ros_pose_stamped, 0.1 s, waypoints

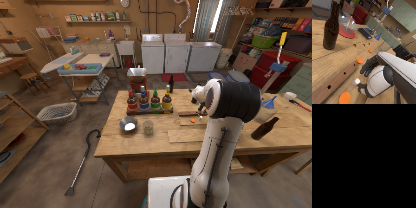R 618 -282 96, 0 1 -100, 27 -96 -1, 35, tips 21 38 177, 34 94 178, 9 94 178, -14 57 94, -30 55 84. Base. Camera 26 151 748, 75 -4 -66, -5 -100 0
pose: {position: {x: 0.6176, y: -0.2817, z: 0.0960}, orientation: {x: -0.990, y: -0.138, z: -0.001, w: 0.004}}
gripper: {position: 0.0348}
thumb: {thumb_x: 0.0214, thumb_y: 0.0384, thumb_z: 0.1769}
index: {index_x: 0.0339, index_y: 0.0944, index_z: 0.1782}
middle: {middle_x: 0.0089, middle_y: 0.0945, middle_z: 0.1780}
ring: {ring_x: -0.0143, ring_y: 0.0565, ring_z: 0.0936}
little: {little_x: -0.0304, little_y: 0.0552, little_z: 0.0844}
base: {forward: 0.0000, left: 0.0000, turn_left: 0.000}

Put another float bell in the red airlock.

pose: {position: {x: 0.6174, y: -0.2809, z: 0.0892}, orientation: {x: -0.990, y: -0.139, z: -0.002, w: 0.001}}
thumb: {thumb_x: 0.0215, thumb_y: 0.0391, thumb_z: 0.1769}
index: {index_x: 0.0339, index_y: 0.0939, index_z: 0.1781}
middle: {middle_x: 0.0088, middle_y: 0.0939, middle_z: 0.1779}
ring: {ring_x: -0.0144, ring_y: 0.0566, ring_z: 0.0927}
little: {little_x: -0.0300, little_y: 0.0553, little_z: 0.0842}
base: {forward: 0.0002, left: 0.0003, turn_left: 0.000}
